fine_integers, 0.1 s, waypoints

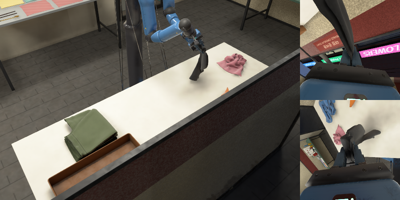R 474 -236 325, 43 40 -81, -59 -55 -59, 26. L 497 -231 295, 68 -73 -1, 59 55 59, 8. Base. Camera 699 -1733 1246, -26 67 -69, 93 36 0
47376,-23620,32527,-23328,10135,-3322,2614,49669,-23060,29509,10446,11830,-1482,822,0,0,0

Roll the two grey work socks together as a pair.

46001,-25231,36286,-23365,10134,-3339,3830,49692,-22992,29540,10415,11829,-1453,0,0,27,1
